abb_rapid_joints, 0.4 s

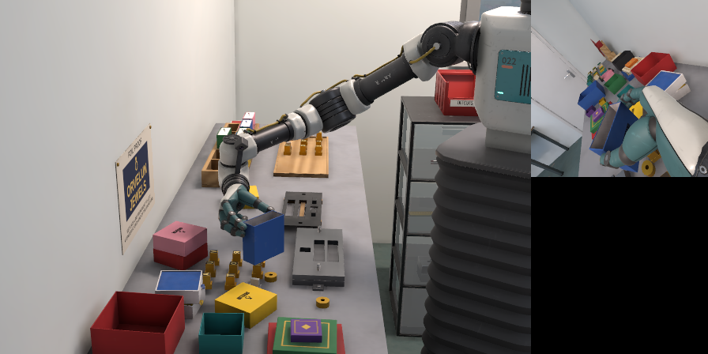R joints 4 56 71 138 -57 -10, 461 -400 140, 17 96 -24, 98 -18 0, 85, tips 15 -3 124, 24 97 125, 6 98 125, -10 43 56, -22 41 51. Torso joints 387. Base. Camera 1584 408 738, -77 -54 -34, -57 82 0
MoveAbsJ [4.1,55.5,70.7,137.6,-57.0,-10.5], vmax, fine, tool0;
g_MoveTo 85.5;
Set_thumb [14.7,-3.1,124.0];
Set_index [23.7,97.3,125.1];
Set_middle [6.3,97.5,125.2];
Set_ring [-10.5,42.5,56.0];
Set_little [-22.1,41.5,51.2];
Set_torso [387.4];
Set_base [0.0,0.0,0.0];

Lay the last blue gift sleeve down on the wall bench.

MoveAbsJ [3.9,55.7,71.0,137.7,-56.8,-10.4], vmax, fine, tool0;
g_MoveTo 70.9;
Set_thumb [15.7,5.7,124.9];
Set_index [23.7,92.2,126.1];
Set_middle [6.3,94.5,125.2];
Set_ring [-10.7,42.8,55.7];
Set_little [-21.4,41.5,51.8];
Set_base [0.0,1.5,-2.7];
